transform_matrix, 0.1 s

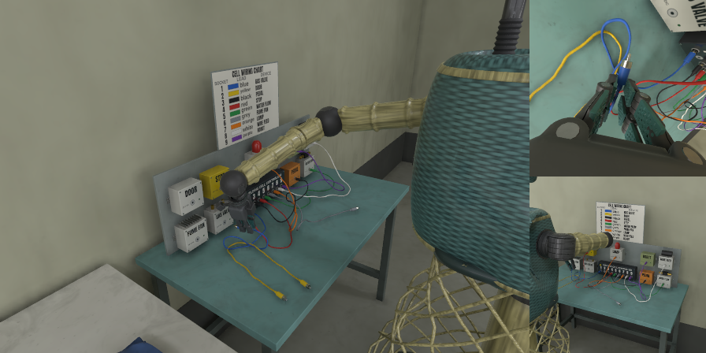R 702 180 113, 12 -36 -92, 26 -89 38, 14. Base. Camera -26 971 775, 58 -71 -40, -79 -61 -3
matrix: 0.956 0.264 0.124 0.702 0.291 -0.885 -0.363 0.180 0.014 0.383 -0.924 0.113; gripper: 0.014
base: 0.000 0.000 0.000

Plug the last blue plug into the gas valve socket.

matrix: 0.998 0.047 0.044 0.740 0.061 -0.910 -0.409 0.168 0.021 0.411 -0.911 0.099; gripper: 0.000
